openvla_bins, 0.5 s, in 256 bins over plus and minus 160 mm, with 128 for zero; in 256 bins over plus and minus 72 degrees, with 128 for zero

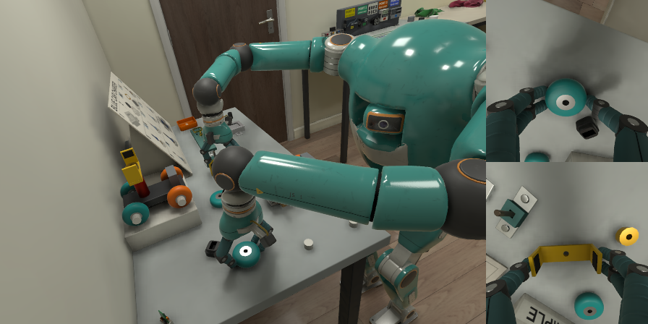R -56 10 833, 16 82 55, 91 9 -41, 91, tips 0 -56 146, 12 52 147, -12 52 147. L 5 191 573, 7 77 63, -78 44 -44, 52, tips 0 34 145, 12 -35 147, -12 -35 146. Base. Camera 489, -16 -82 -54

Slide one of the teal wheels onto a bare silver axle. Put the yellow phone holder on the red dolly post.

124 116 108 129 133 131 151 128 128 128 128 128 128 128 128 128 127 118 122 125 125 123 76 128 128 128 128 128 128 128 128 128 128 128 128
